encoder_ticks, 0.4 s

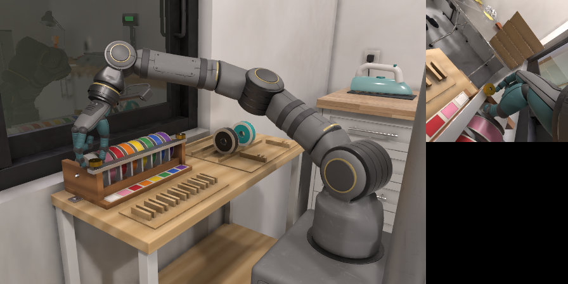R joints -163 -62 -94 62 -35 75 -50, 501 270 76, 0 0 -100, -9 100 0, 21, tips 13 16 104, 13 64 105, 6 36 60. Torso joints 424. Base. Camera -76 667 322, 55 -78 -30, -81 -58 2
188,1342,974,2748,1649,2904,1475,21,13,16,104,13,64,105,6,36,60,424,0,0,2048

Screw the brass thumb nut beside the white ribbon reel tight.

180,1309,1022,2740,1588,2920,1499,20,13,17,104,13,63,105,5,36,63,424,0,0,2048
